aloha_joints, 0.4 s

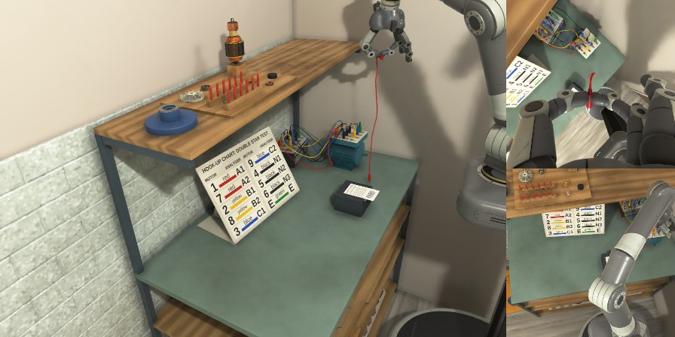R joints -55 25 -100 90 -8 94 71, 510 -224 548, 14 -24 -96, -80 -60 3, 3, tips 0 -15 157, 30 95 176, 0 11 160, -30 95 176. Torso joints 848. Base. Camera 160 1200 910, 47 -73 -49, -86 -51 -6
[-0.954, 0.429, -1.748, 1.570, -0.141, 1.642, 1.232, 0.02, 0.000, -0.015, 0.157, 0.030, 0.095, 0.176, 0.000, 0.011, 0.160, -0.030, 0.095, 0.176, 0.848, 0.000, 0.000, 0.000]

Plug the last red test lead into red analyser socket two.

[-0.956, 0.429, -1.749, 1.571, -0.141, 1.641, 1.232, 0.00, 0.000, 0.002, 0.147, 0.030, 0.094, 0.176, 0.000, -0.016, 0.141, -0.030, 0.094, 0.176, 0.848, 0.000, 0.000, 0.000]
